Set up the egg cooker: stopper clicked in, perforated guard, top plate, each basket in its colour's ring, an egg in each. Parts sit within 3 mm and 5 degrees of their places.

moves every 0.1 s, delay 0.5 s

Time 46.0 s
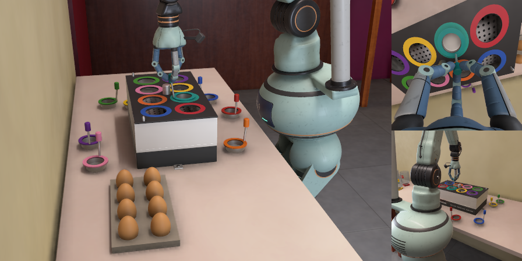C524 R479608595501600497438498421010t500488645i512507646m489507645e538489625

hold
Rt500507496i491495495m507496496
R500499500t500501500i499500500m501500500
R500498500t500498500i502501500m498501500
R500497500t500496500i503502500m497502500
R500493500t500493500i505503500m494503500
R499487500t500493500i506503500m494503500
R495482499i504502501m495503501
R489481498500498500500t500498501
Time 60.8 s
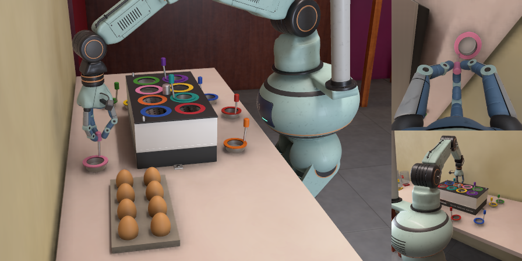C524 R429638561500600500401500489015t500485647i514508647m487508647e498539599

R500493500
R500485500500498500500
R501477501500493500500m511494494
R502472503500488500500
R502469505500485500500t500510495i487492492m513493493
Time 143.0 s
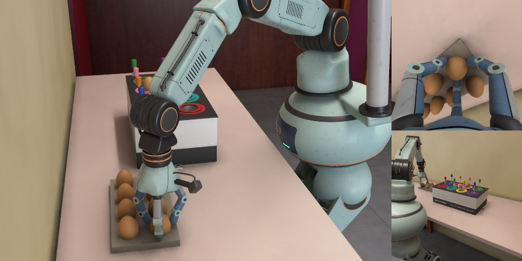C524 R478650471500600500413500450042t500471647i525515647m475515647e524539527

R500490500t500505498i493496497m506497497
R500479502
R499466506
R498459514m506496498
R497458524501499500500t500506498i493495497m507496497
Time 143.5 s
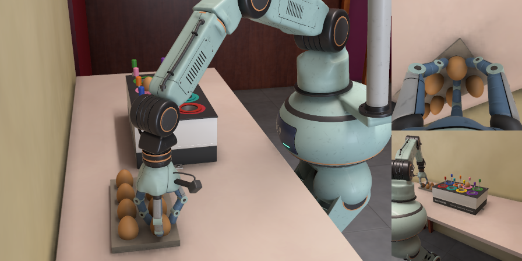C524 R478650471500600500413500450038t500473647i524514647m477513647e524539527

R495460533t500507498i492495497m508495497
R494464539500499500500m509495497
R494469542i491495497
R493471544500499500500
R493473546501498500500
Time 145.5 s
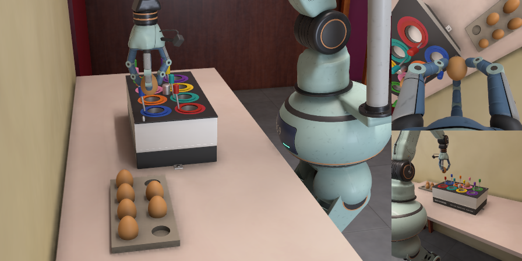C524 R466595555500600499417499444038t500473647i524514647m477513647e540492577

R492490552
R493492553501499500500
R493494551501499500500
R493495552501499500500
R492497553501499500500
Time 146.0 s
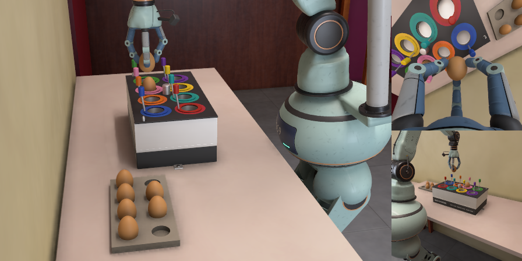C524 R462588584500600499419499442038t500473647i524514647m477513647e542490586

R492499552501499500500i492494497m509496497
R492503551501499500500
R492507552500499500500
R494515544500499500500
R496526533
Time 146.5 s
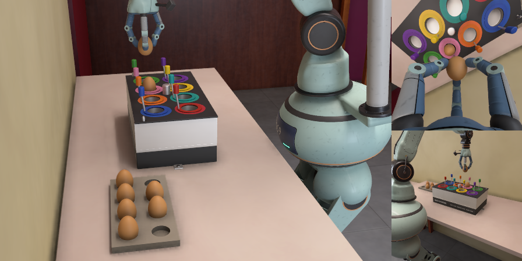C524 R459585613500600499420499440038t500473647i524514647m477513647e538492595

R497536518
R499544504
R500541497
R501529496
R501517498m507495497
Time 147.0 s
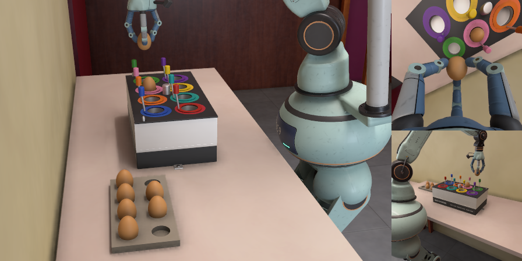C524 R456592638500600499421500439038t500473647i524513647m477514647e530499606

R501507499
hold
hold
hold
hold
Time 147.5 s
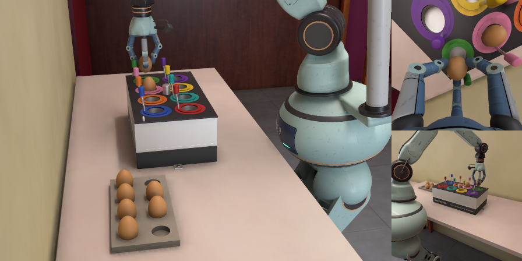C524 R455610638500600500421500439038t500473647i524513647m477514647e524504608

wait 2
R500509500
R500517499
R500518499i490495497
R500515498
R500511498
R500507499
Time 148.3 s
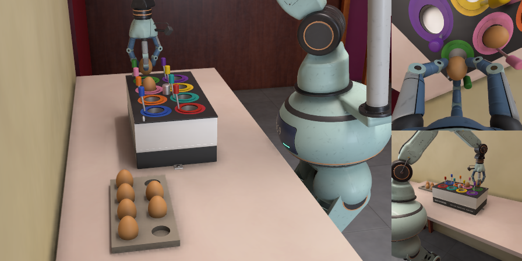C524 R455612638500600500421500439038t500473647i524513647m477513647e524505608

hold
R500501500
hold
hold
hold
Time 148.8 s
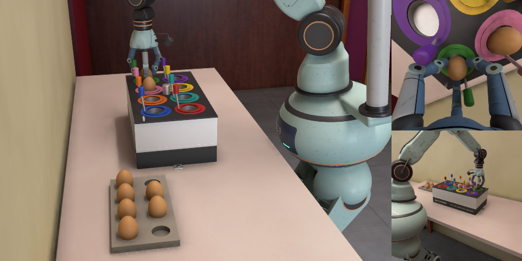C524 R455619638500600500421500439038t500473647i523514647m477513647e521507609

Rt500504499i496497498m504498499
R500499500t500501500i499500500m501500500
R500498500t500498500i502501500m498501500
R500497500t500496500i503502500m496502500
R500493501t500492500i507504500m493504500
R500486502t500494500i506503500m495503500
R499472503i503502500
R499461503
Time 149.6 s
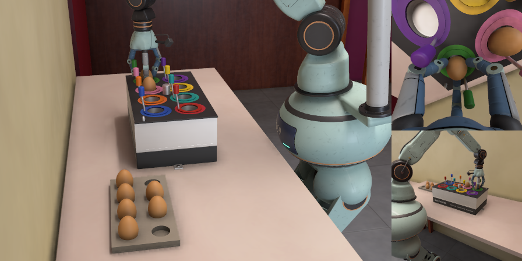C524 R455619638500600500421500439040t500472647i525514647m476514647e521507609

R500457498
R500460490
R500469473
R501480457
R502488448
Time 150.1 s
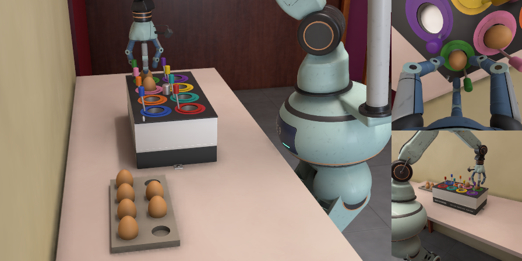C524 R455607639500600500421500439054t500465647i530518647m470517647e525503608

R502494447
R502499448500501500500
R502501447
R502502447
R502504447
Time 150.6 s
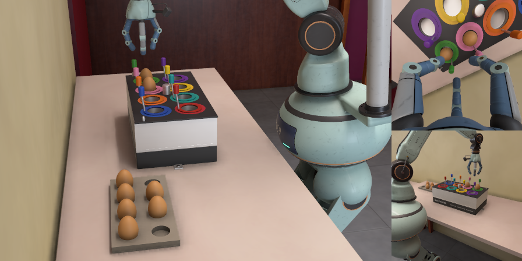C524 R456592621500600500421500439054t500465647i530518647m470517647e533496599

R502505447499501500500
R502506448
R502507446
R502508447
R502509448
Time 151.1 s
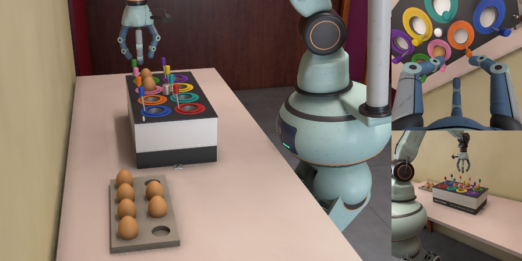C524 R456593592500600501420500440054t500465647i530518647m470517647e535494589

R503510449499501500500
R502510448
R502511448
R502512449500501500500
R503513448
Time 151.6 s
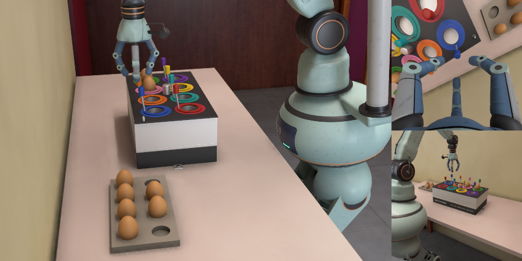C524 R457597563500600500420500440054t500465647i530518647m470517647e533496579

R502513448
R502514448
R502515448499501501500
R502516448
R502517449
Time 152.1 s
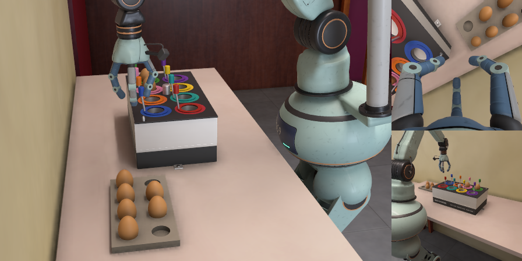C524 R458603535500600501419501442054t500465647i530518647m470517647e529502567

R502518451
R502519451499501500500
R502521451
R502523453
R502526454
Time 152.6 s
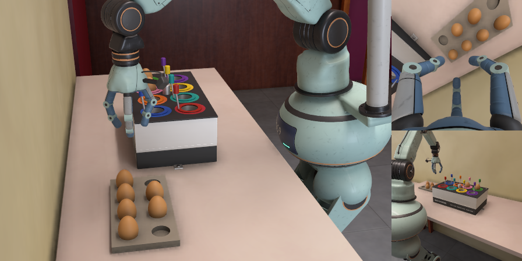C524 R459612506500600501418500443054t500465647i530518647m470517647e524513552

R501530458
R501533464500501501500
R501528477
R501521488499500500500
R499510497
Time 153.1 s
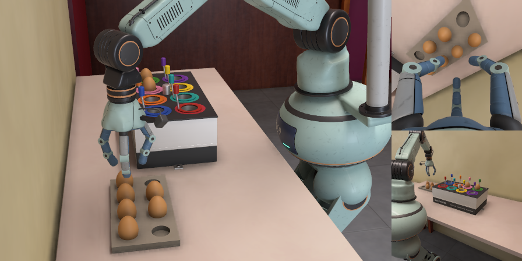C524 R460624480500600500418500443054t500465647i530518647m470517647e520532535

hold
hold
hold
hold
hold
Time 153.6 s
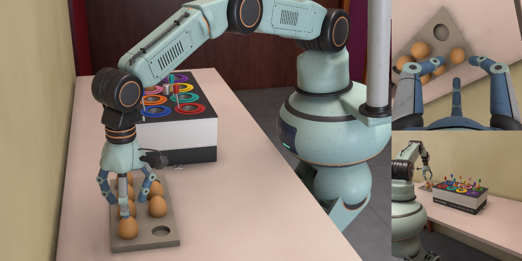C524 R461637468500600500417500444054t500465647i530518647m470517647e519549528

hold
R500510499
R500520499
R499525500
R499525500
R500520500
R501514500
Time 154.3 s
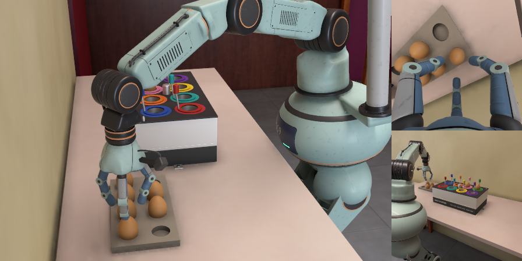C524 R460637468500600500417500444054t500465647i530518647m470517647e519549527

R500507500
hold
R500500500
hold
Rt500506500i495497500m505497500
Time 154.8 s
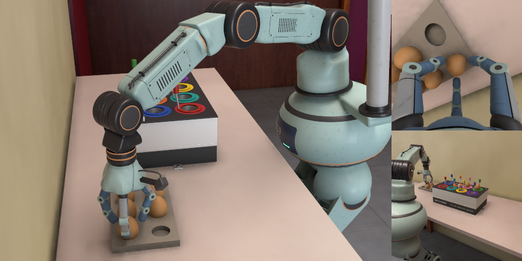C524 R460649468500600500417500444054t500465647i530518647m470517647e518557526

hold
Rt500506500i495497500m505497500
Rt500506500i495497500m505497500
Rt500506500i495497500m505497500
Rt500501500i497498500m502499500
Rt500504498i495497497m505497497
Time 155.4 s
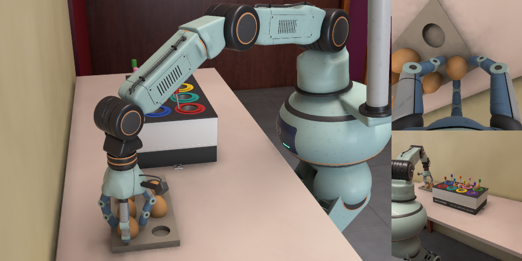C524 R460650468500600500417500444049t500468647i528517647m472516647e518557526

Rt500507497i490494496m509495496
R500499500i490494496
R500493500m509495497
R500485501
R501473508500502500500
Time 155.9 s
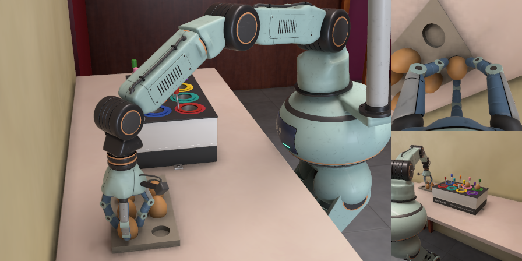C524 R460650468500600500417500444038t500473647i524514647m476513647e518557526

R501463517500505500500
R502461529500509500500
R503464539500511500500
R504467545500512500500
R504470547501513500500
R504472549501514499500
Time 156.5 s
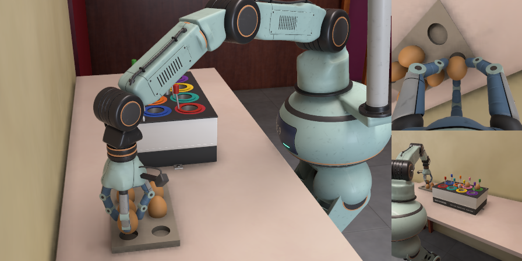C524 R461641471500600500416500446038t500474647i523513647m476513647e518546529

R504474548500513499500
R503475549501513499500
R504475549501513500500
R504477549501513500500
R504477551501514499500
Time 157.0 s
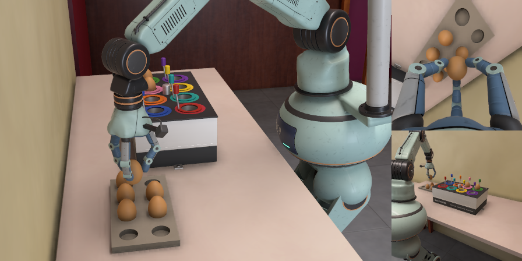C524 R463623493499600500406499466038t500474647i523513647m476513647e523519545

R504479550500513499500
R503479550500513500500
R503479551501513500500
R504480552501513499500
R504482551501513499500
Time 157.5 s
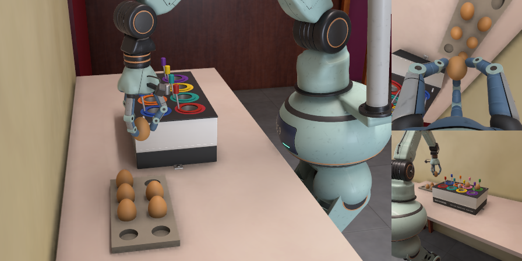C524 R465610520499600500400499490038t500474647i523513647m476513647e530502562

R504484550501512500500
R503491545501509500500
R502501536501506500500
R501520521
R500535509
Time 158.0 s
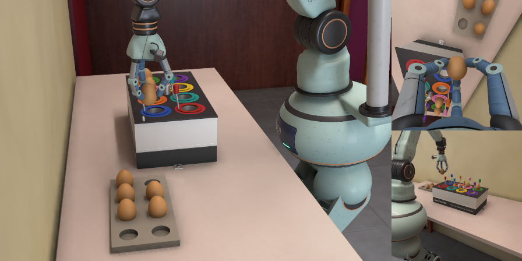C524 R468599548500600499401500515038t500474647i523513647m476513647e540492576

R499534503
R499525502500500500500
R500512501
hold
hold
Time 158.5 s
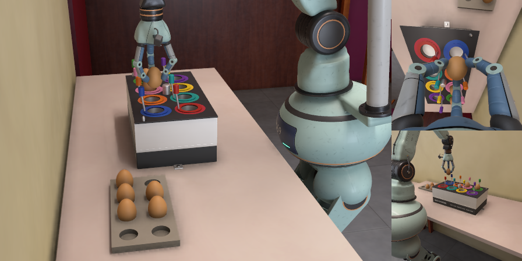C524 R469601567500600500404500527038t500474647i523513647m476513647e540492581

hold
hold
hold
hold
R500509501
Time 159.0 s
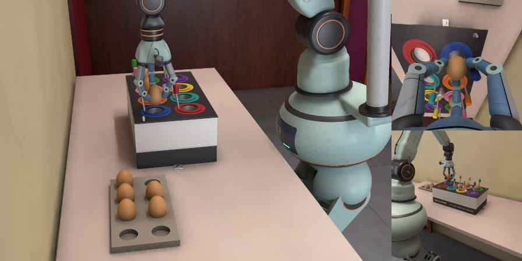C524 R469610568500600500404500527038t500474647i523513647m476513647e536494580

R500518502
R499519503
R499514502
R500511501
R500508500
R500504500t500507497i491496496m508495497
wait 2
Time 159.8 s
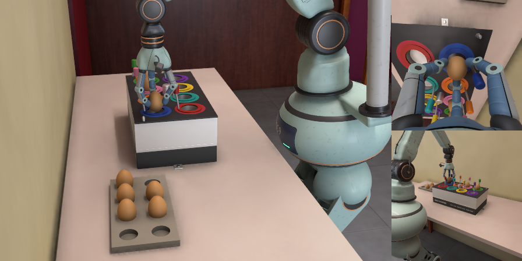C524 R469617569500600500404500527038t500474647i523513647m476513647e532496580

hold
hold
Rt500503499i496497499m504498499
R500499500t500500501i500500501m501500500
Rt500498500i502501500m498501500
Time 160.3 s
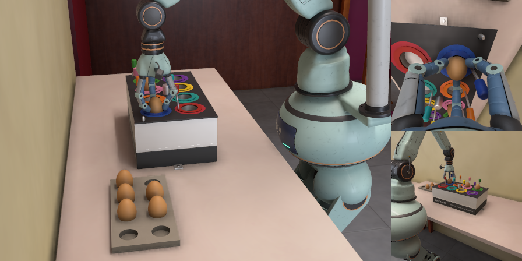C524 R468619569500600500404500527037t500474646i523514646m476513647e531497580

R500497500t500496500i503502500m496502500
R500492499t500493499i506504499m494504499
R501484499t500494500i505503500m495503500
R501471497m497502500
R500460495
R497457487
R494463478500501500500
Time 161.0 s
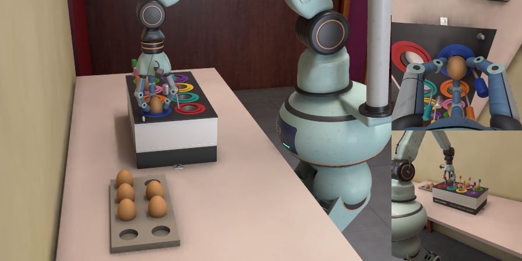C524 R468618569500600500404500527046t500469646i527516647m472515647e532497580

R489482465
R484502455500501499500
R483518453
R483527455500501500500
R485532459
